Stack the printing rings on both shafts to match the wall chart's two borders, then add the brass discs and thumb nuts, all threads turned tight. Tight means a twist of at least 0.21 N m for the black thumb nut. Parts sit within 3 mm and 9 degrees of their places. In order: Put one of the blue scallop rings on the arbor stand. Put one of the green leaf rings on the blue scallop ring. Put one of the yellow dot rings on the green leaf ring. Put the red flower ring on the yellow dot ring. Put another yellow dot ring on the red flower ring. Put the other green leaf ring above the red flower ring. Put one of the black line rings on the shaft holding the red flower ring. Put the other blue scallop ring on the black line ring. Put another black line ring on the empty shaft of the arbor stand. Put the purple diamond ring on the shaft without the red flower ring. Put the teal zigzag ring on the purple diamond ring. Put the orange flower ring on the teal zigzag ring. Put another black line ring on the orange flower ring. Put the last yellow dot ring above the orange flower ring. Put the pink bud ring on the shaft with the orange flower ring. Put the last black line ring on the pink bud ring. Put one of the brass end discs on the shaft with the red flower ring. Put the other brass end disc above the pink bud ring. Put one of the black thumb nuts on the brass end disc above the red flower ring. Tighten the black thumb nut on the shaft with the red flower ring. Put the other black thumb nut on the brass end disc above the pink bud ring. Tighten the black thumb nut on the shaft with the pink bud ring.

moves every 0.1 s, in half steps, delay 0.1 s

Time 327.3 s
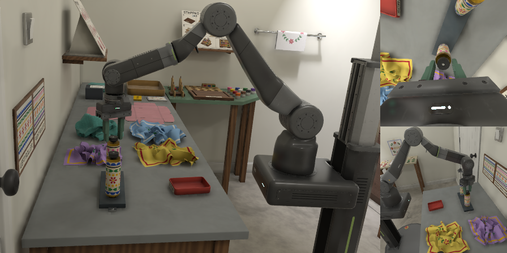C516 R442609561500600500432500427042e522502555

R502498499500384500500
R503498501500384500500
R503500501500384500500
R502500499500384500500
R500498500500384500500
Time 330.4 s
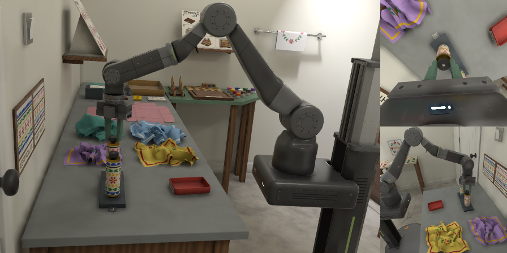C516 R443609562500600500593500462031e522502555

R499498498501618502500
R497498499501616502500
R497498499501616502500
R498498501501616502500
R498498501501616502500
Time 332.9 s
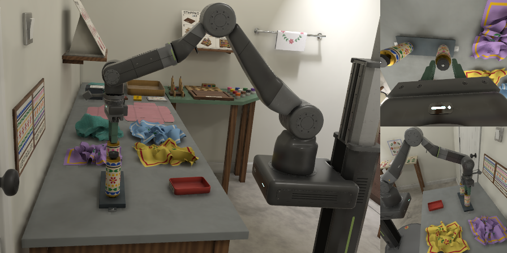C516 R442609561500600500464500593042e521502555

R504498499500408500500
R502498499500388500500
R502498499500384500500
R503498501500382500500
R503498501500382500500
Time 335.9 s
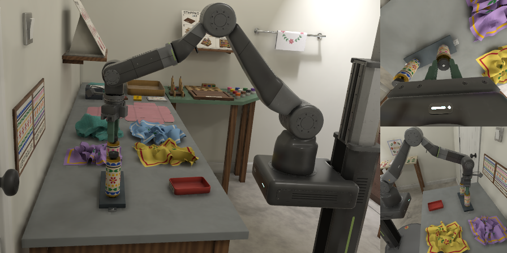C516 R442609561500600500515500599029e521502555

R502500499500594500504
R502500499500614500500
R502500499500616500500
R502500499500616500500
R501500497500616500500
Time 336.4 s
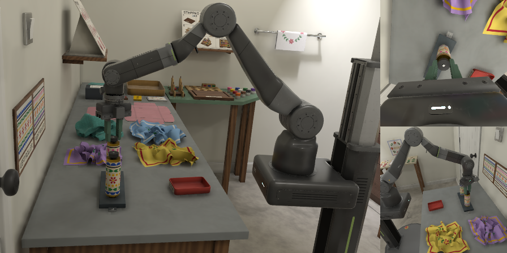C516 R442609562500600500582500557029e521502555

R501500497500616500500
R501500497500618500500
R499500498501618502500
R499500498501616502500
R499500498501616502500
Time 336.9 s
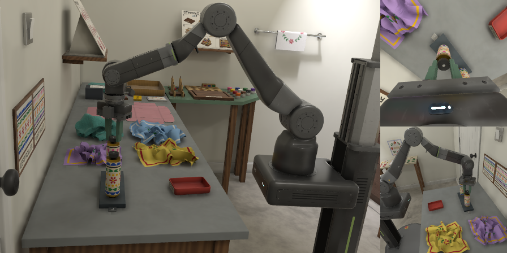C516 R443609562500600500588500452029e521502555

R497500499501616502500
R497500499501616502500
R497500499501618502500
R497500499501618502500
R496500499501616502500
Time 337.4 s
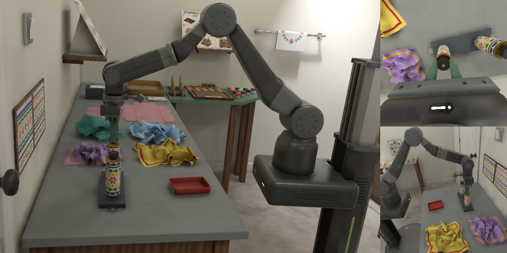C516 R443609561501600500496500400029e521502555

R496500501501616502500
R496500501501616502500
R497500503501618502500
R499500503501618502500
R499500503503616501500
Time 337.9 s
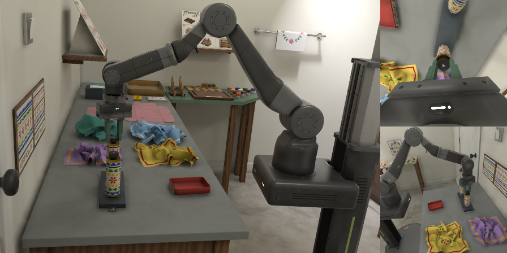C516 R443609561501600499409500459029e521502555

R499500503503616501500
R499500503501616502500
R501500502501618502500
R501500504501618502500
R501500504500608500500
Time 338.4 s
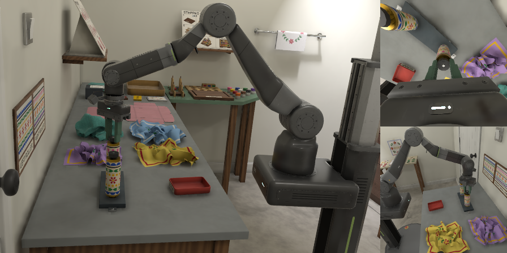C516 R442609561500600500422500563029e521503555

R501500502500568500500
R503500501
hold
hold
R503500501500500500513
hold
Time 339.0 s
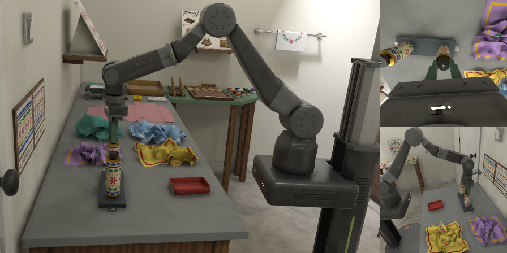C516 R442609561500600500464500593029e521502555

hold
hold
R502498499500474500500
R502498499500426500500
R502498499501394502500
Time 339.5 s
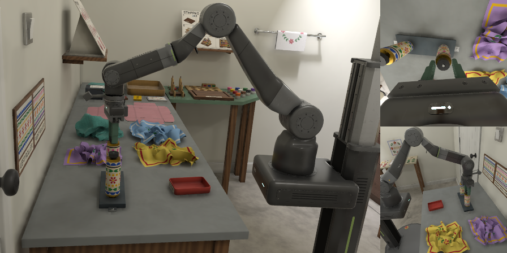C516 R442610561500600500457500590042e521503555

R501498502501384502500
R503496501500384500500
R502498499500384500500
R502498499500384500500
R502498499500384500500
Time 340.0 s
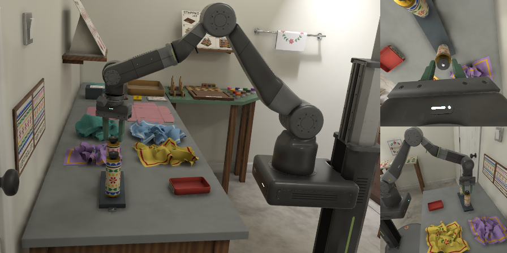C516 R442609561500600500400500507042e521502555

R500498500500384500500
R500500500500384500500
R503500501500382500500
R503498501500382500500
R503498501500384500500
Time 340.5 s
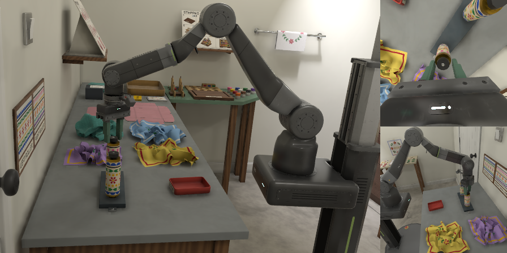C516 R442610561500600500450500414042e521502555

R502498499500384500500
R502498499500384500500
R502498499500384500500
R503498501500384500500
R503500501500384500500
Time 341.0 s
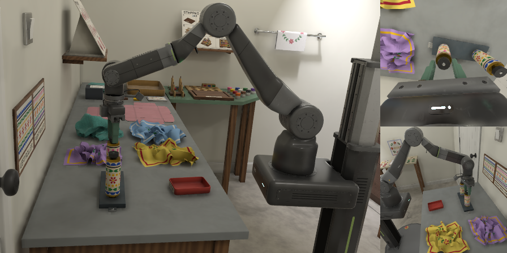C516 R442609561500600500555500416042e521502555

R502498499500384500500
R502498499501382502500
R502498499501382502500
R502498499500384500500
R502498499500384500500
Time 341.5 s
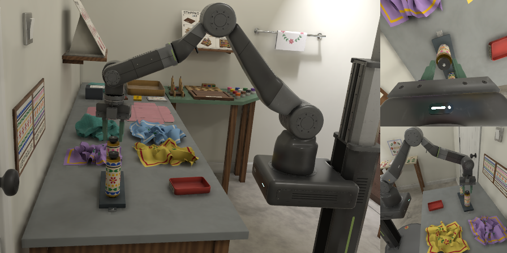C516 R442609561500600500599500512042e521502555

R503500501500384500500
R503498501500384500500
R502498499500384500500
R502498499500410500481
R503498501500456500500
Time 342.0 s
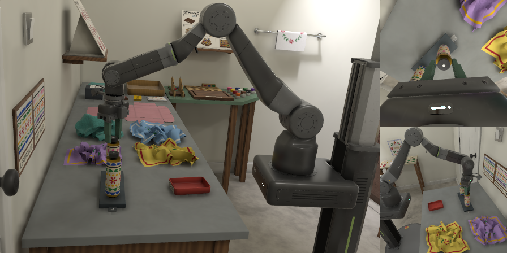C516 R442609561500600500534500594042e521502555

hold
hold
hold
hold
hold
R502500499500500500490
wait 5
R500500500500546500500
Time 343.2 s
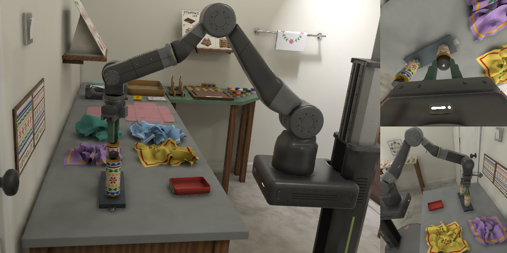C516 R442609561500600500516500599031e521502555

R500500500500592500500
R502500499501608502500
R502500499501610502500
R500500500500610500500
R500500500500604500500
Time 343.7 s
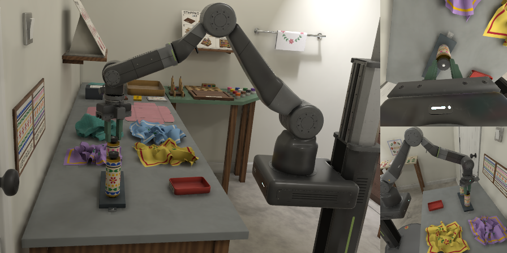C516 R442609561500600500579500561031e521502555

R500500500500578500500
R500500500500552500500
R499500498500538500500
R499500498500536500500
R499500498501536502500
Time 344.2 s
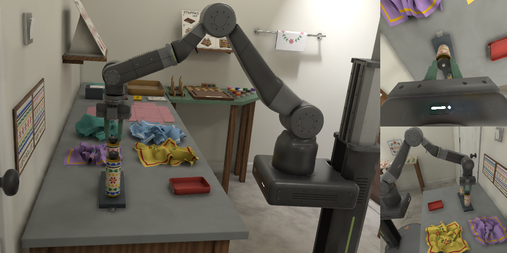C516 R443609561500600500600500499031e521503555

R499500498501540502500
R499500498500566500500
R499500498498594501500
R499500498499606503500
R499500498501608502500
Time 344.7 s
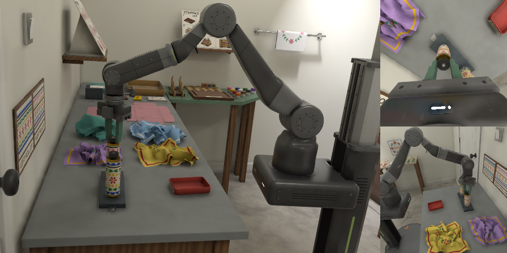C516 R443609561500600500583500445031e521503555

R498500501500608500500
R498500501500610500500
R498500501501610502500
R498500501501608502500
R498500501501608502500
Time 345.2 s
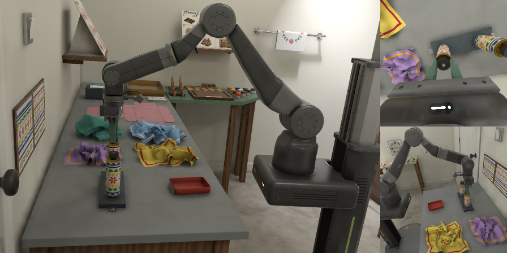C516 R443610561501600500495500400031e521503555

R500500500501606502500
R500500500499586503500
R500500500499564503500
R500500500500556500500
R502500499500554500500
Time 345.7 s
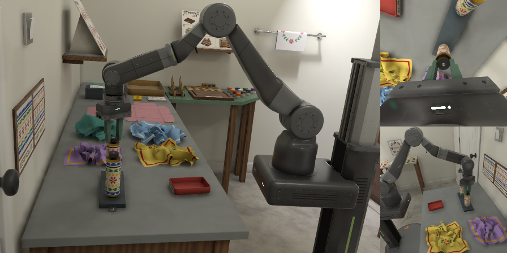C516 R442610562500600500421500438030e521503555

R501498497501552502504
R501498497501552502500
R501498497501554502500
R499498498498554501500
R499498498498552501500
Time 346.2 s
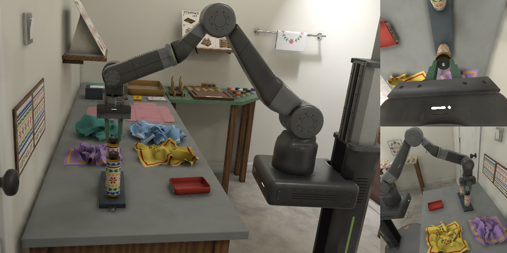C516 R442610562500600500401500485029e521503555

R499498498501552502500
R499498498501554502500
R499498498501552502500
R499498498501538502500
R499498498499524503500
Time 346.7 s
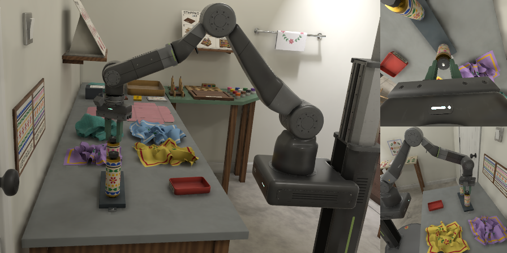C516 R443610562501600500406500534029e521503555

R499498498498518501500
R499498498500518500500
R499498498501518502500
R499498498501518502500
R497498499499532503500
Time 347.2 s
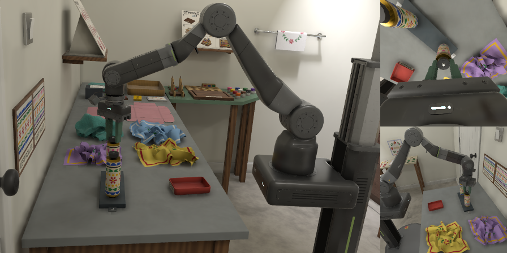C516 R443610562501600500415500553029e521503555

R497498499499546503500
R497498499501552502500
R500498500500552500500
R500498500500540500490
R501498502500526500500
